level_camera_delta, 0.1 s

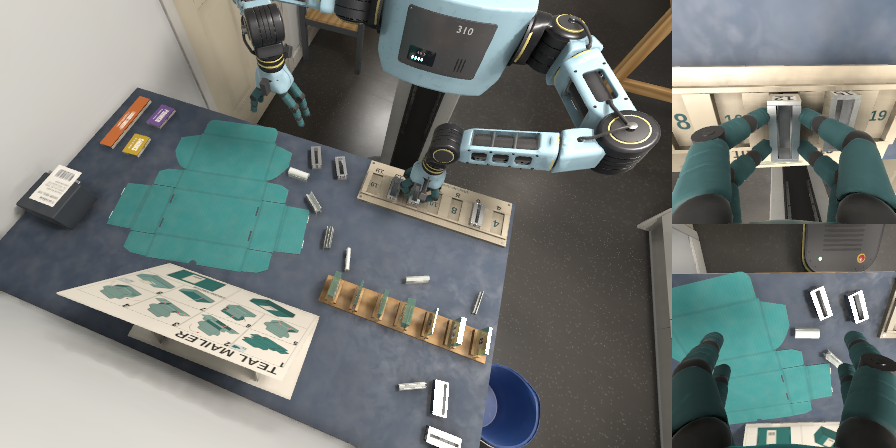R -133 629 628, 0 100 0, 94 0 -35, 112, tips 19 -66 131, 19 66 131, -19 66 131, -19 -66 131. L 243 783 480, -4 100 6, -93 -6 36, 24, tips 19 20 130, 19 -20 130, -19 -19 131, -19 21 130. Base. Camera 830, 2 90 43, 100 -2 0

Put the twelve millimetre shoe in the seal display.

R500500500500500500500i500500500m500500500 L501502497501500501485t500483494i500527488m500527487r500473487 B500500500
